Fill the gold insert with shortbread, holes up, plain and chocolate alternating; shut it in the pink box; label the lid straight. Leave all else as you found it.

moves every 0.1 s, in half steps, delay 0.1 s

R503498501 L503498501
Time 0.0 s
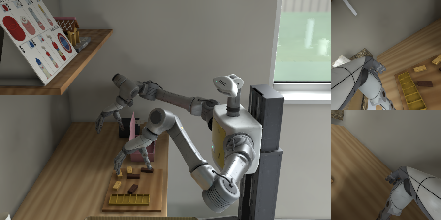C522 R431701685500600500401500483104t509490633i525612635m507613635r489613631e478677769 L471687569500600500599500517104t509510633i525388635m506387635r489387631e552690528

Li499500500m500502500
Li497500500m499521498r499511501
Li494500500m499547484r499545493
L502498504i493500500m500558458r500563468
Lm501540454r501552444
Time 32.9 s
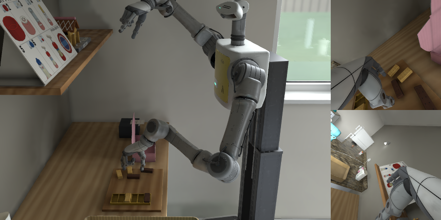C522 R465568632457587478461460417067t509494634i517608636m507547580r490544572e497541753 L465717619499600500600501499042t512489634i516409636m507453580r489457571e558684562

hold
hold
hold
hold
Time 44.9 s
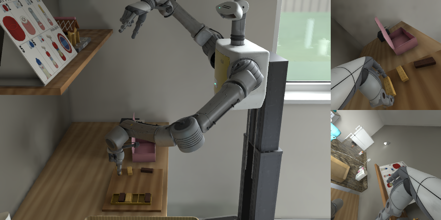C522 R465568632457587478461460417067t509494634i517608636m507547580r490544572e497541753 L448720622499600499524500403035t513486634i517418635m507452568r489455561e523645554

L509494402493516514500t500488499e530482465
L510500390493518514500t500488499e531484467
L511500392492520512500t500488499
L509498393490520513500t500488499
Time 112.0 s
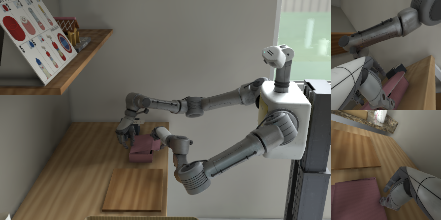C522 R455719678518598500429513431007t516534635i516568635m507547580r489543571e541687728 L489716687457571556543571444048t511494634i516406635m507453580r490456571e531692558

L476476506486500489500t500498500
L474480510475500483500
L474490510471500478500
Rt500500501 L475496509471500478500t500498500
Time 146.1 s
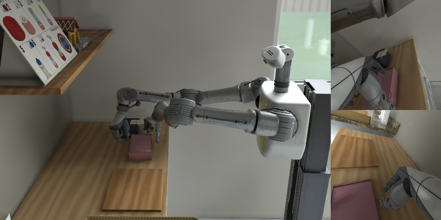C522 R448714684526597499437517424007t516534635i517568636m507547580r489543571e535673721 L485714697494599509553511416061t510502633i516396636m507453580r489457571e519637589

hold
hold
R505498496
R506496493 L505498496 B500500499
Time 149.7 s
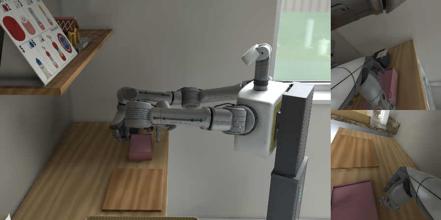C522 R449714683526597500437517425007t516534635i517568636m507547580r489543571e536670718 L485714697495599509553511416061t510502633i516396636m507453580r489457571e477640589

R507498475498496501500 L502500479498494501500 B504501489
R507496477 L503498481 B503501490
R506496480500498500500 L502498484500498500500 B503501492
R508498483500498500500 L503498488500498500500 B502501494
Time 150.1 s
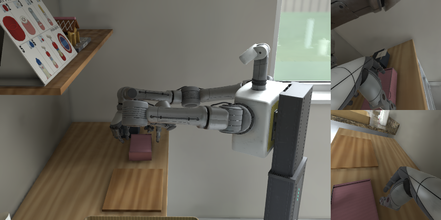C522 R449714684526597499436516425007t516534635i517568636m507547580r489543571e536669718 L485714697495599509553510416061t510502633i516396636m507453580r489457571e474639591

R507498490500498500500 L504498494 B501500496
R505498498 L504498498
R506496499
hold
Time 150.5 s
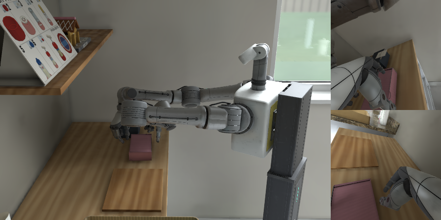C522 R449714684526597499436517425007t516534635i517568636m507547580r489543571e536668718 L486714697495599509552510415061t510502633i516396636m507453580r489457571e473639591

L502498499
hold
hold
hold
R513486520502510510500t500497500i500503500e516526556
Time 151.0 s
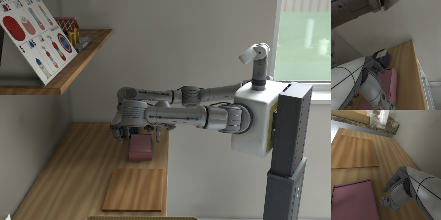C522 R449714684526597499436517425007t516534635i517568636m507547580r489543571e536668718 L486714697495599509552510415061t510502633i516396636m507453580r489457571e473639591

R524478540502518519500t499496500e537550608
R538472562503526527500e559562627
R548462577505536537500
R553460584505540541500e584582605
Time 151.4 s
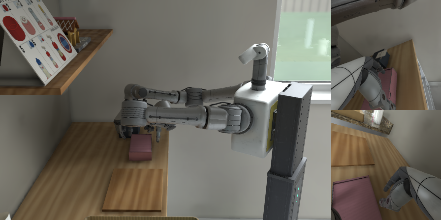C522 R452710692513599499426509434012t515531635i517570636m507548580r489543571e544677737 L486714697495599509552510415061t510502633i516396636m507453580r489457571e473639591

R553460586504542544500e586582580
R550474587504542544500e587580562
R550490587506542543500
R551512589507544545500
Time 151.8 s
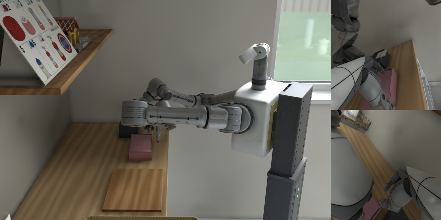C522 R461702710481598504410484460012t515530635i517570636m507548580r489543571e563695757 L486714697495599509552510415061t510502633i516396636m507453580r489457571e473639591

R550530587507544545500
R549542586507544545500
R547546586507544545500
R541544574506538539500
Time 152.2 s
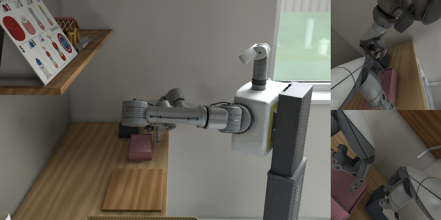C522 R471707730453586519412455488012t515530635i517570636m507548580r489543571e585716759 L486714697495599509552510415061t510502633i516396636m507453580r489457571e473639591

R533536555507530530500
R519522533506518519500
R509510516
hold
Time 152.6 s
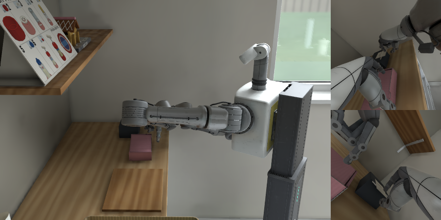C522 R477713743441573533423436504012t515530635i517570636m507548580r489543571e600732750 L486714697495599509552510415061t510502633i516396636m507453580r489457571e473639591

R502500499500502500500
hold
hold
R503498501
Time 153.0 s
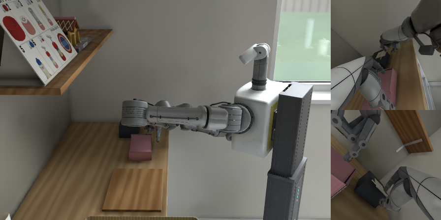C522 R477714743441573534423436505012t515530635i517570636m507548580r489543571e600732749 L486714697495599509552510415061t510502633i516396636m507453580r489457571e473639591

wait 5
R503498501
hold
hold
hold
Le498520496
Le497550488
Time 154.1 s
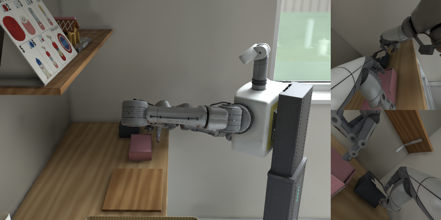C522 R477714743441573534423436505012t515530635i517570636m507548580r489543571e601732749 L486714697495599509552510415061t510502633i516396636m507453580r489457571e473639591

Le496572482
Le501584487
Le504586489
Le507582490
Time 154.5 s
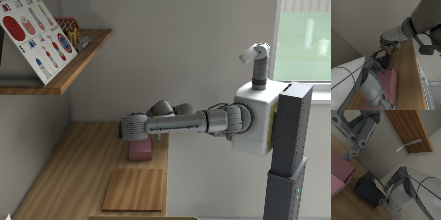C522 R477714743441573534423436505012t515530635i517570636m507548580r489543571e601732749 L486714697495600509552510415061t510502633i516396636m507453580r489457571e472653588

Le511586495
Le514590498
Le516582502
hold
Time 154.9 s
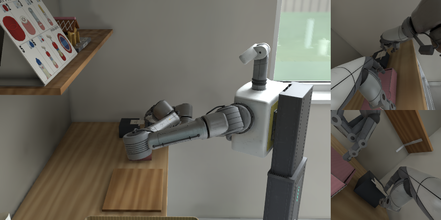C522 R477714743441573534423436505012t515530635i517570636m507548580r489543571e601732749 L486714697495599509552510415061t510502633i516396636m507453580r489457571e475671586

hold
hold
L481494491499506494500t500497500
L457488477501516487500t501494501i500504500
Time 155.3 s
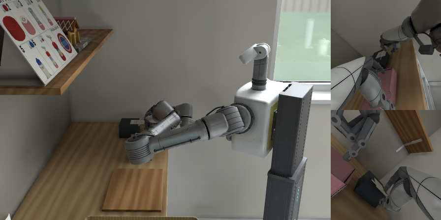C522 R477714743441573534423436505012t515530635i517570636m507548580r489543571e601732749 L486714697496600509552510415061t510502633i516396636m507453580r489457571e476677586

L432482465502524479500t501491501i500507500
L416478459501528473500t502490500i500510500
L409474457502528471500t502490500i500510500
L411472458503528472500t501491500i500510500e501450482
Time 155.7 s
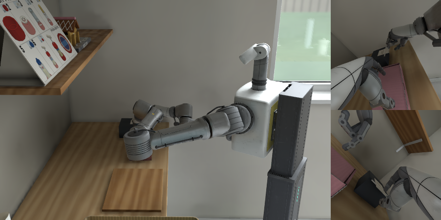C522 R477714743441573534423436505012t515530635i517570636m507548580r489543571e601732749 L470711689514599508536502407046t512491634i516406636m507453580r489457571e477665574

L431478467503522477500t501491500i500510500e497476503
L455484478502516484500t502491500i500511500
L478490490501510493500t501492500i500511500
L497496497t501493500i500511500
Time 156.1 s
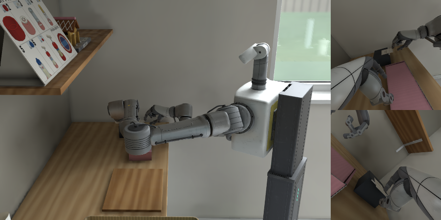C522 R477714743441573534423436505012t515530635i517570636m507548580r489543571e601732749 L457707683530595506522500402028t514480634i516419636m507453580r489457571e477658572

Lt501493500i500507500
R503498501 Lt501491500i500507500
Lt500499500i500505499m500500499
Lt500496499i501509498m500500497r500499497
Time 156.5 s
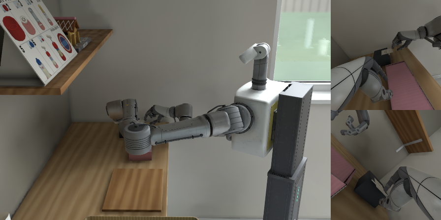C522 R477714743441573534423436505012t515530635i517570636m507548580r489543571e601732749 L457707683530595506521500402014t515471634i516429636m507453580r489457571e476658572

Lt500499500i500501500m499500500r500499500
Lt500499500i500499500r500500501
Lt500496499i500503499m499500500r501500500
Lt500499500i499499500m500500501r500500501
Lt500499500i500499500
Lt500496499i500502499m500500499r500500499
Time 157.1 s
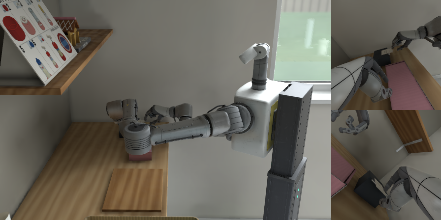C522 R477714743441573534423436505012t515530635i517570636m507548580r489543571e601732749 L457707683530595506521500402009t515468634i517433635m506453580r489456571e476658572

Lt500495499m500500496r500500497
L503496503t500496499r500500497
Lt500498500i500501500m500500497r500500497
Lt499499500m500500497r500500497
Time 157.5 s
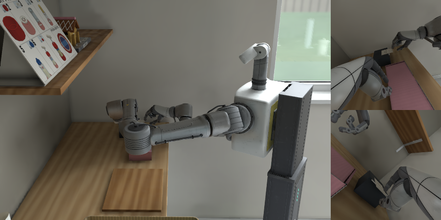C522 R477714743441573534423436505012t515530635i517570636m507548580r489543571e601732749 L457707683530595506521500402003t516464633i517436634m507453577r489456568e476658573

Lm500500497r500500497
L504498500t499504501i499495502m500501504r500500505
R495500502501498502500 Lm500500506
R478502505501496502500
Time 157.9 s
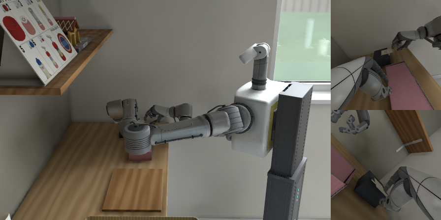C522 R477714743441573534424436505012t515530635i517570636m507548580r489543571e601732749 L457707683530595506521500402005t516466634i517434635m507454577r489457569e476658573

R466504506500496500500 Lr500500501
R462500504
R474498501
R491496500
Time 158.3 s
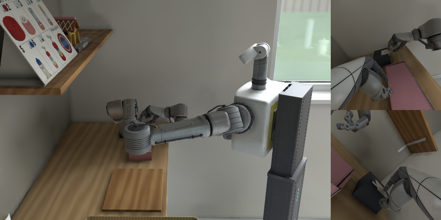C522 R469715744440573533423436503012t515530635i517570636m507548580r489543571e596730749 L457707683530595506521500402009t516468634i516432636m507453580r489456571e476658573

R500496500
hold
Rt501505500i500496500
Rt501507500i500495500
